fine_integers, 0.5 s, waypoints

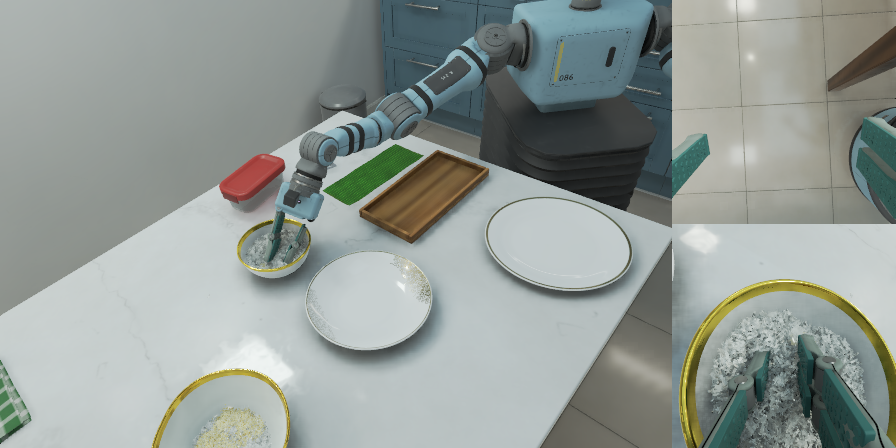R 477 -729 791, 52 -45 -73, -35 -89 29, 24. L 543 220 713, 22 -21 -95, -74 -67 -2, 120. Camera 1148 -536 1445, -75 -8 -65, 0 99 -12
47656,-72931,79093,25736,-3458,8716,2401,54280,22046,71339,27428,-12208,4472,11998

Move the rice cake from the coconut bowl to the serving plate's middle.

47464,-73928,79213,25746,-5834,9171,1222,54290,22066,71320,27435,-12213,4467,12000
